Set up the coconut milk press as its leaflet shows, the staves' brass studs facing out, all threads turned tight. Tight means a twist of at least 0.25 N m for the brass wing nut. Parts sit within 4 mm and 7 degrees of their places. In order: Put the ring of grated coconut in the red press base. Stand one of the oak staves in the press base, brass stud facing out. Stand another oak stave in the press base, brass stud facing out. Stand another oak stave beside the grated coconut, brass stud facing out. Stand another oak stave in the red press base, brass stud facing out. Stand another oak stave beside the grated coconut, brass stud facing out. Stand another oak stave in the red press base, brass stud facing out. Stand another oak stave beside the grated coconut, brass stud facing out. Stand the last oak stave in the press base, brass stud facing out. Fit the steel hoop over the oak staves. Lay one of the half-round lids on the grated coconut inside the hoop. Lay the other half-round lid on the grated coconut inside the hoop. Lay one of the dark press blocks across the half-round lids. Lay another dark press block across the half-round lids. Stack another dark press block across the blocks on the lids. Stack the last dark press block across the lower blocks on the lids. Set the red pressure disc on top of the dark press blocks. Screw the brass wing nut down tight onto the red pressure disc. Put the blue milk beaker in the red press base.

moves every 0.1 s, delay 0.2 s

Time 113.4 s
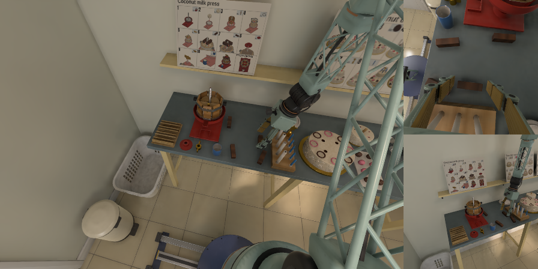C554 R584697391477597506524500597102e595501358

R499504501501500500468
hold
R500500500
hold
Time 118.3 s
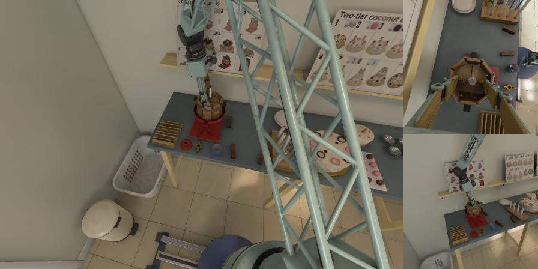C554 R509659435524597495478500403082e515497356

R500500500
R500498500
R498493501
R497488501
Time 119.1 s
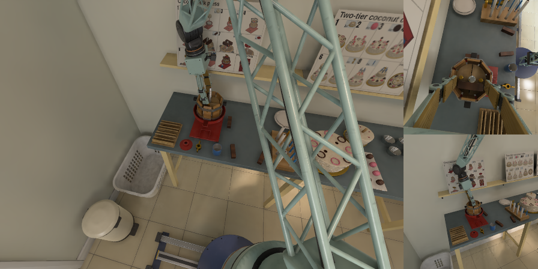C554 R508654435524597495478501403089e515495354

R531486493
R539488488500501500506
R547497482501501505500
R549506479502500511510
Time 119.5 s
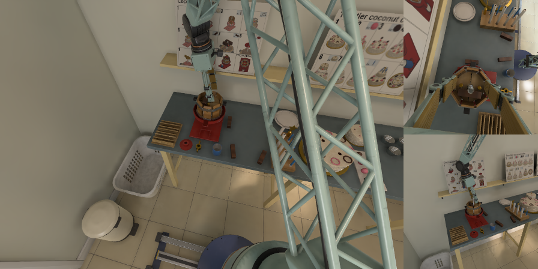C554 R519649432524597496477501403089e523488351

R547520478503500516500
R540532482503499517513
R530545490502498511500
R519553497500496504500
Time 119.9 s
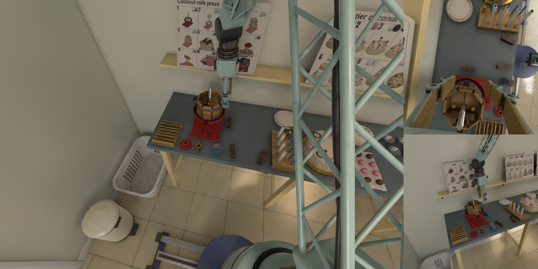C554 R538657424504600500478501402102e542482348

R506558505499496501500
R499558511
R495550513501499499500
R492542512501499499500
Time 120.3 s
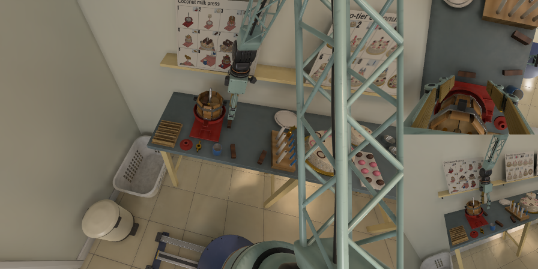C554 R543680425499600499482499402102e547496361

R494529509
R497519504
R499508501
hold
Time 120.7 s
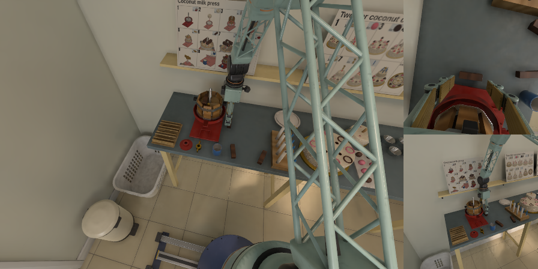C554 R541693428500600499483499401102e545507369

hold
R500500500
R500501500
R500506500
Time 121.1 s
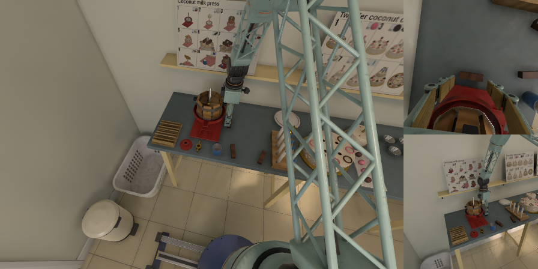C554 R541694429500600500483500401102e545507369

R500510500500501500500
R500514501
R499514501
R499509500
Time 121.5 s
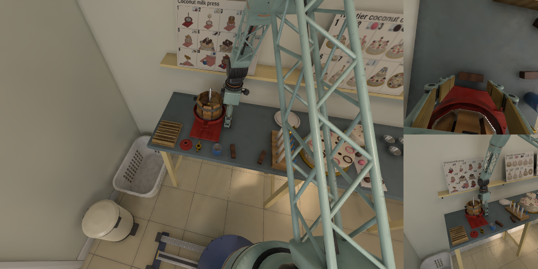C554 R541698428500600500482500402102e545510371

R500504500501500500468
hold
hold
hold
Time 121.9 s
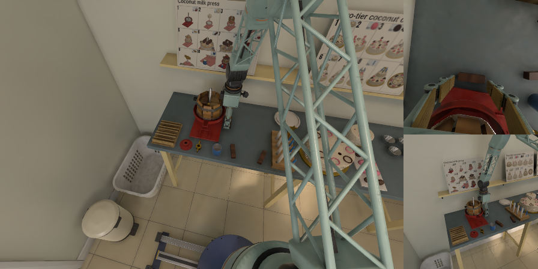C554 R541700429500600501482501402093e544512372

hold
hold
R500499500
R500494500
R500487500
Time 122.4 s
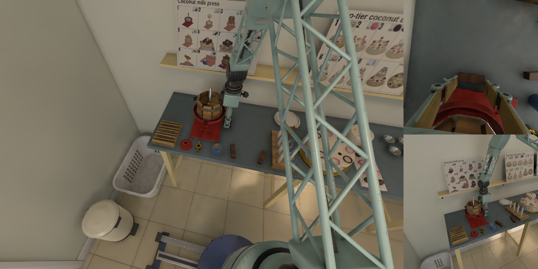C554 R541700429500600501482501402082e545512372

R503478500
R506470500
R509458499
R510448499
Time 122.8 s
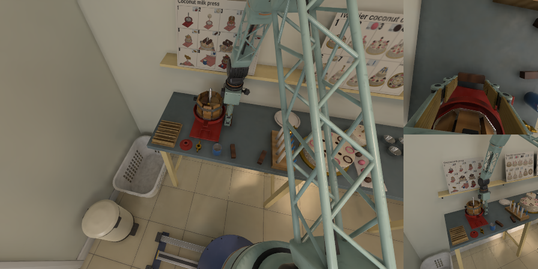C554 R542692429500600501482501402082e546505368

R506442497500501501500
R499441496500502501500
R489442495499503500500
R478446495499504499500
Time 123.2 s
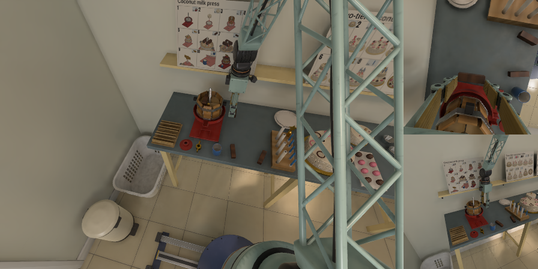C554 R544669428499600503481503402082e548489355

R464455498
R454465503498501500500
R450478511497500500500
R452490516
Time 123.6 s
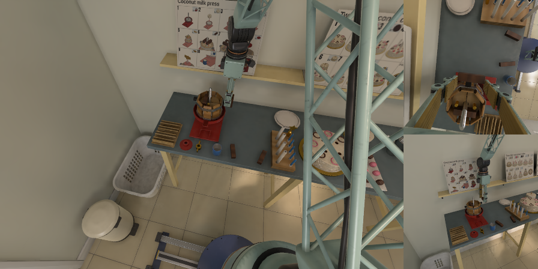C554 R531649427500600503477503403082e541478345

R464501516
R477510512
R487514507
R491514504
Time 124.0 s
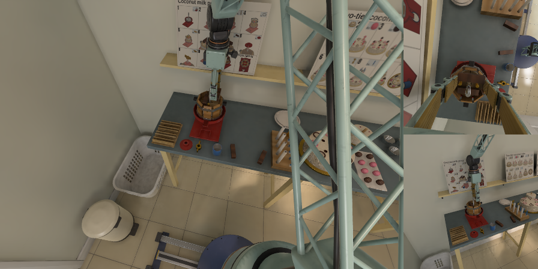C554 R516648432501600500477500403082e532483347

R495509501
R498504500500500500500
hold
hold
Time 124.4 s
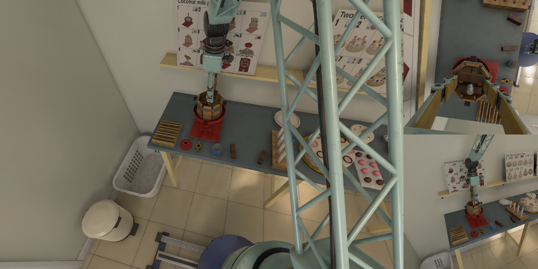C554 R514651433500600500477500403082e531485349

R500503501
R500506501
R500513501
R500517500
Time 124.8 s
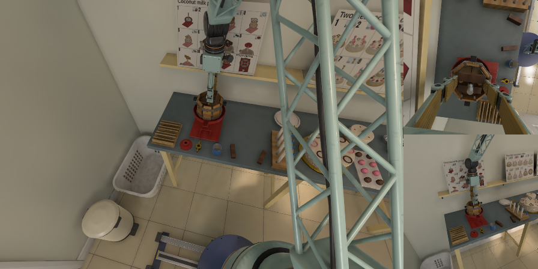C554 R514653434500600500477500403082e531486350

R500517500
R500513500
R500507500
R500503500500500500510
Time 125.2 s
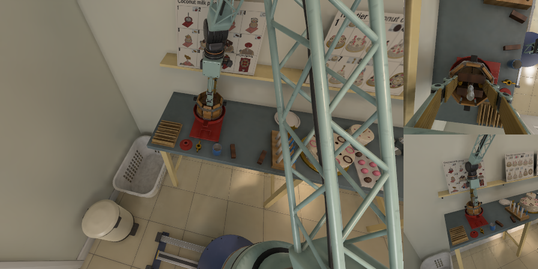C554 R514659434500600500477500403082e530489353

R500501500500500500506
hold
hold
R500499500
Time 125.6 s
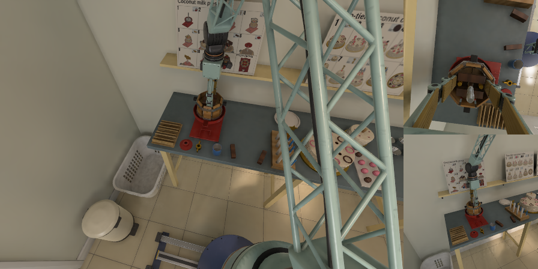C554 R514660434500600500477500403089e530490354

R500493500
R500487500
R502483498
R506484495
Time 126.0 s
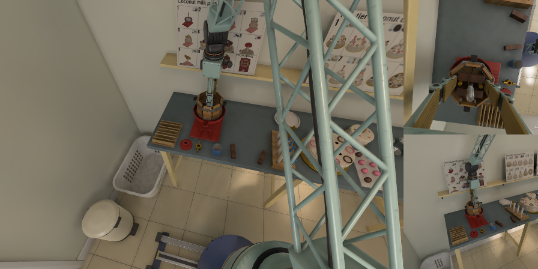C554 R514657434500600500477500403089e530488352

R517486484500502500500
R529488474500505500503
R539496463500507500500
R543506459499507500507
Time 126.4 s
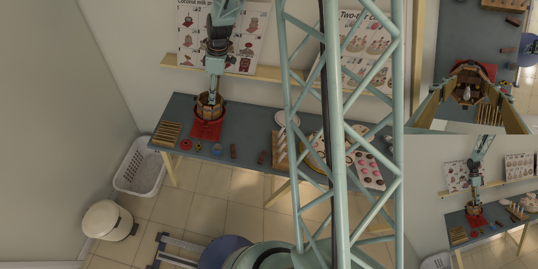C554 R521651428500600501474501403089e535481346

R544516456498508499500
R544519456497508497504
R542523456496508495500
R541525457495507493500
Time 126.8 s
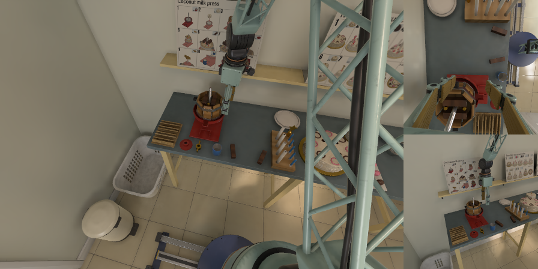C554 R539656410501600501463501407100e544475341

R540525456495506491500
R540524456495505491500
R540525456495505492500
R541527456495505492500
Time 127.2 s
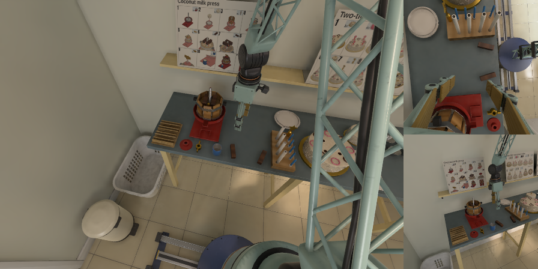C554 R556666391509599496455500411100e550476343

R540530458495504492500
R538533461496503493500
R534538467497502494500
R527541474498501495500
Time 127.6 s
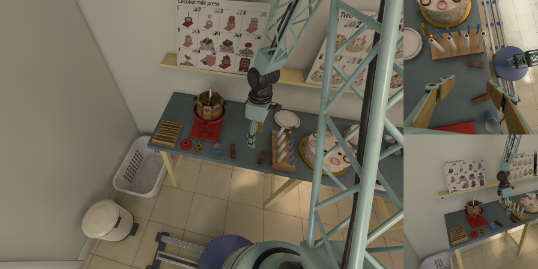C554 R572678374516598490449500414100e558482349

R517535485
R508524494
R503512498
hold
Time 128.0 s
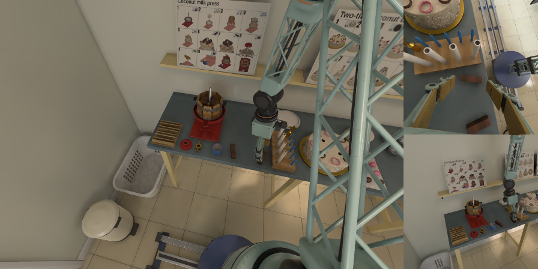C554 R580692366520597488448500414100e563493359

hold
hold
R502507500
R503514498499501499500
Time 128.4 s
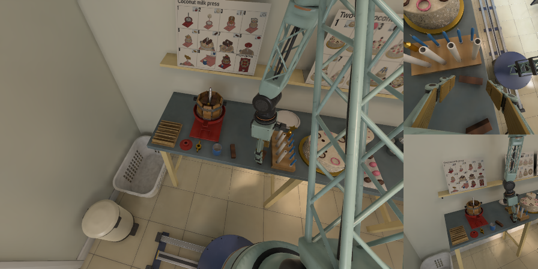C554 R581693366520597488448500414100e562494359

R504519498
R503517498500500500500
R502510498
R501504500501500500470
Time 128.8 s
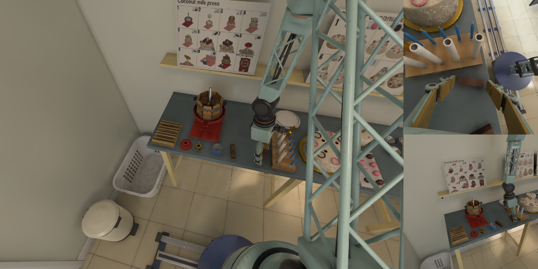C554 R582700365521597487448500415100e564501364

hold
hold
hold
hold
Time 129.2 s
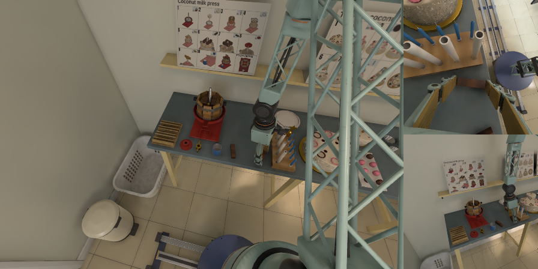C554 R582701365521597488448500415083e564501365

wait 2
R500494500
R499487500
R494482504
R488481509
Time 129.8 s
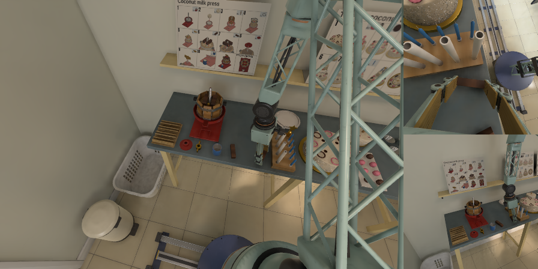C554 R582699365521597488448501415082e563499363

R480477516499502500500
R473472521500505500500
R467469526500508501500
R464469527500511502500
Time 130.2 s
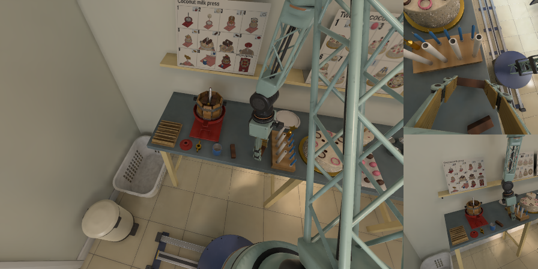C554 R576690370521597487446501416082e556491357

R462468530501514503500
R461467531501517504500
R460466532501519504500
R459467533501520504500
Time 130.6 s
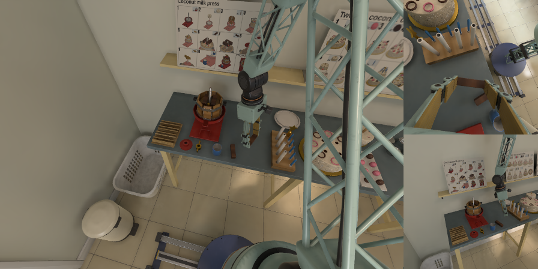C554 R561676382518597485432501426082e547484350

R460468534501520503500
R459469535500521503500
R459471535499523503500
R459473537499524503500
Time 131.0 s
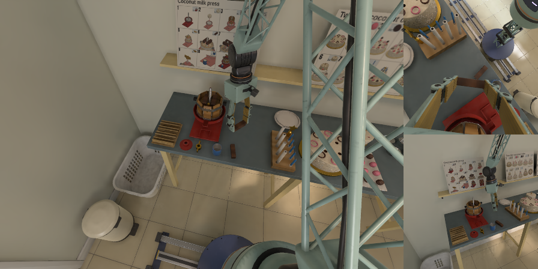C554 R544662395510598482414499448082e541480346

R459476538499525502500
R459478540499526502500
R459483540498527501500
R463489539498528500500
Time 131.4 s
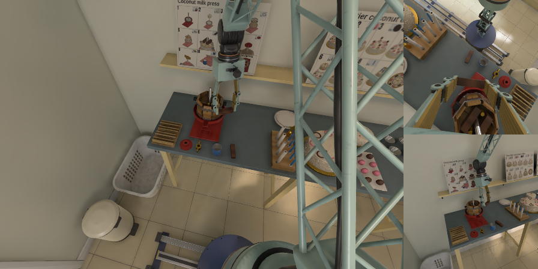C554 R526651411501598478402497481082e536483349

R472498534499524499500
R484506525500517498500
R493511516501510499500
R500514511501505500500
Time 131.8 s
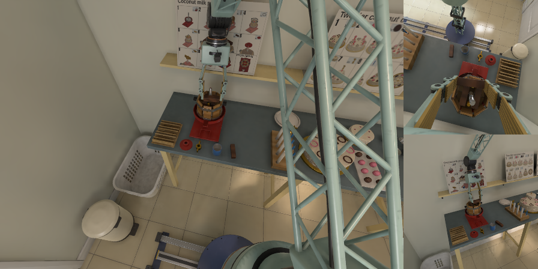C554 R511646425495597475401499516082e532492356

R503512506
R503507503
hold
hold
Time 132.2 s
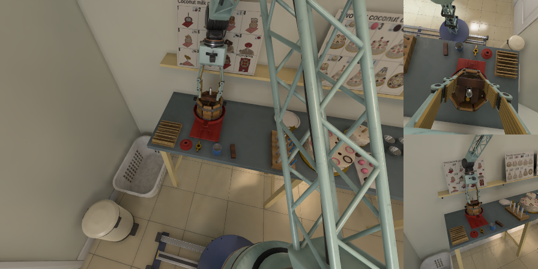C554 R511651429494597476403500523082e532496359

hold
R500503500500500499500
R500506500
R500508500
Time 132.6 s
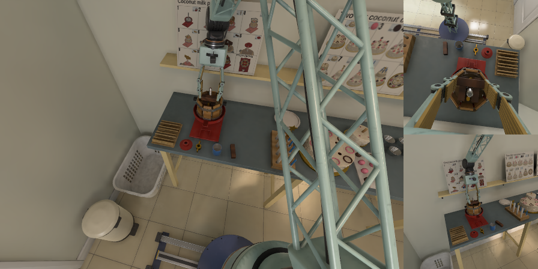C554 R511651429494597476403500523082e532496359

R501508500
R501506500501500500500
R500503500501500500511
hold
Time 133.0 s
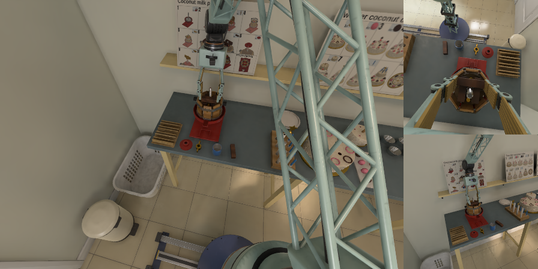C554 R511654429495597476403501523082e531497360

hold
hold
R500499500
R501492502
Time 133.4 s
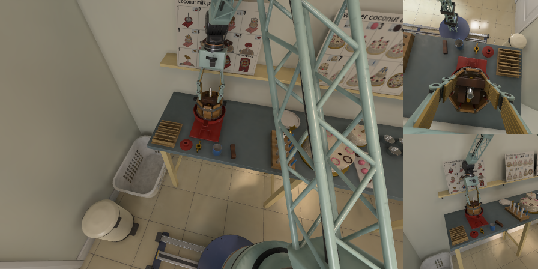C554 R511655429495597477403500523094e531497360

R501485503
R502482502
R503485498500499500492
R508490485500497500500
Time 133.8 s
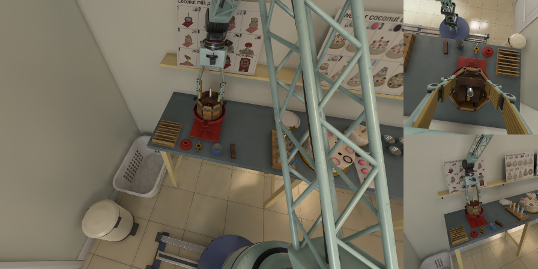C554 R511651430495597477403500523094e532495358

R514494470500495500483
R522501457500494501500
R529509452499494500485
R534520452499494500500
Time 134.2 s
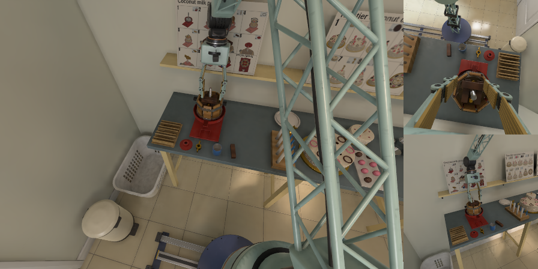C554 R515647422496597478402500518075e535486351

R534530455499494499484
R532540460498495499500
R530546465498496499489
R528550469499496499500
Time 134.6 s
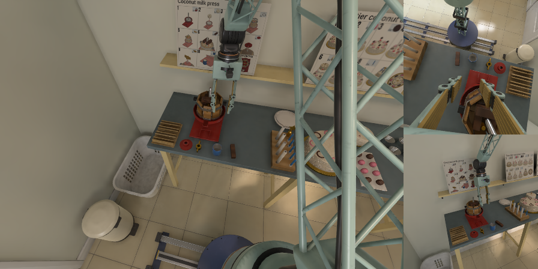C554 R529657402497597478400499509050e541483349

R526553472499496499500
R522552476499497499500
R518551480500497499500
R511539486
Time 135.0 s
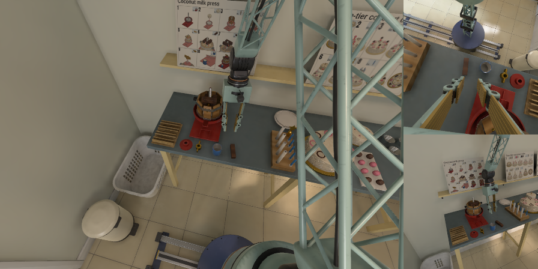C554 R540678390498597476400499504042e546493358

R505524491500499498500
R501510497
hold
R500500500
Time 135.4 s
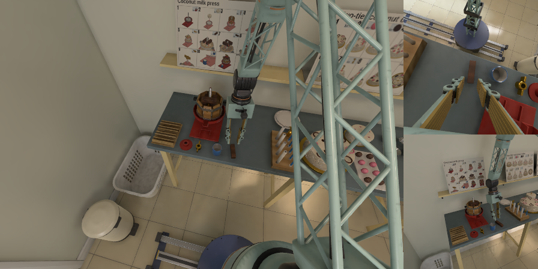C554 R545693384499597475400500502042e547500364

hold
R500501499
R500507498
R500513496501499501500
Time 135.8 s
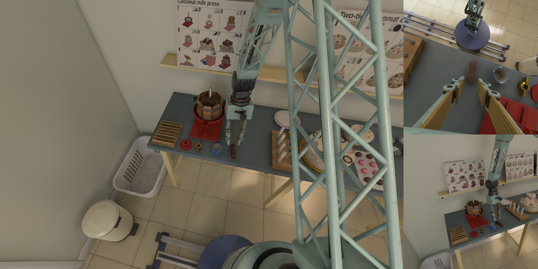C554 R544693384500597476400501501042e547500364

R500517496
R500517496500500500500
R499512497
R499505499500500500468
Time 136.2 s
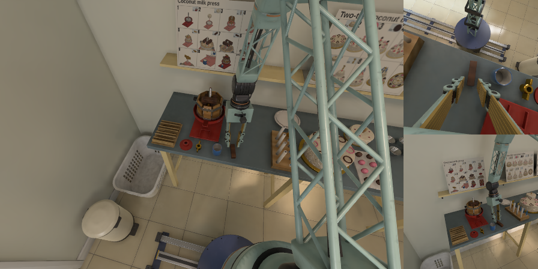C554 R544699383500597476400500501042e547505368

hold
hold
hold
R500500500
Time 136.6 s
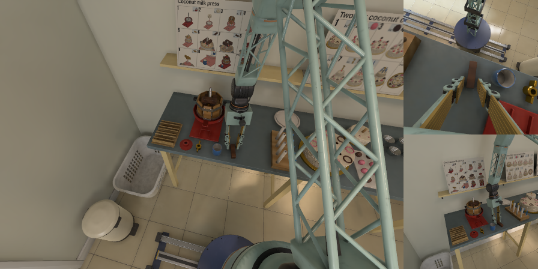C554 R544701382500597476400500501033e546506368

hold
R500499500
R500493500
R500485501500499500500
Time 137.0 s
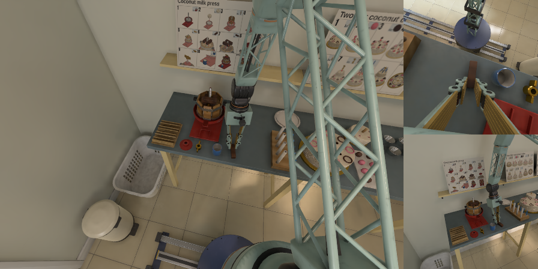C554 R544701382500597476400500501023e547506368

R497475505500492502500
R492466511500482504500
R487457519499470507500
R483450525499462509500
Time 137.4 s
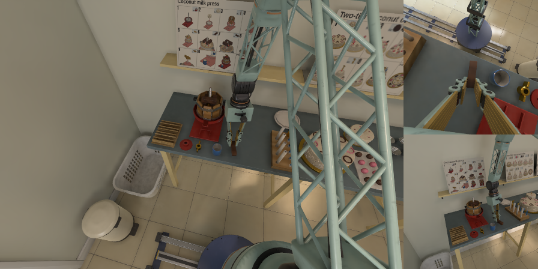C554 R543691384500597477401497488023e546498362

R481448528500460509500
R480448529500460508500
R480449531501461506500
R480450533501463505500
